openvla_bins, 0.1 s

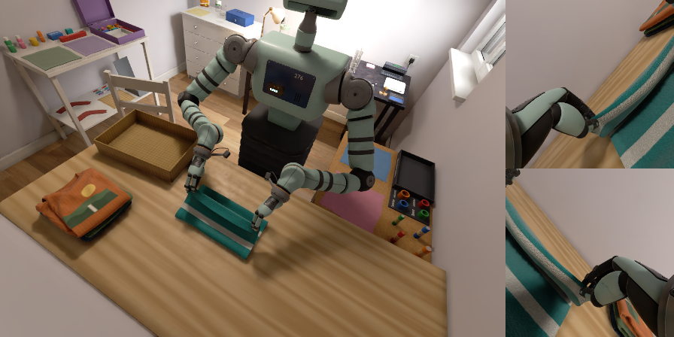R -210 70 844, -24 86 45, -28 38 -88, 0, tips 14 36 102, 19 48 105, 3 49 105. L 11 186 779, -34 81 47, 50 -26 82, 0, tips 12 -37 102, 14 -50 105, 3 -47 104. Base. Camera 794, 12 -65 -75

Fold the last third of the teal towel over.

130 128 134 127 127 129 0 128 128 128 128 128 128 128 128 128 130 127 134 128 128 128 0 128 128 128 128 128 128 128 128 128 128 128 128
